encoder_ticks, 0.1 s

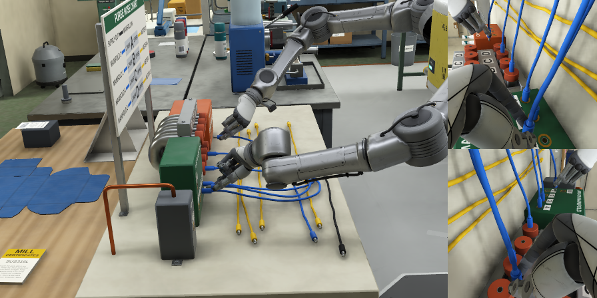R joints 75 47 -102 80 -30 -5 59, 780 -89 86, 77 -3 -63, 0 100 -4, 1, tips 17 38 135, 17 63 135, 7 49 68, -11 46 60. L joints 48 57 -60 70 -53 26 54, 785 285 86, 77 2 -63, 1 100 4, 2, tips 16 -37 134, 17 -62 135, 7 -48 67, -11 -47 60. Torso joints 767. Base. Camera 702 1628 724, 4 -93 -37, -100 -2 -5
2902,2582,885,2959,1704,1990,2721,1,17,38,135,17,63,135,7,49,68,-11,46,60,2592,2696,1370,2839,1442,2345,2664,2,16,-37,134,17,-62,135,7,-48,67,-11,-47,60,767,0,0,2048

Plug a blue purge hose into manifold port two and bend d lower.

2903,2582,885,2959,1704,1990,2721,0,17,53,130,19,49,130,7,49,67,-11,46,60,2592,2697,1370,2839,1442,2345,2664,0,17,-51,130,19,-49,130,7,-48,68,-11,-47,60,767,0,0,2048
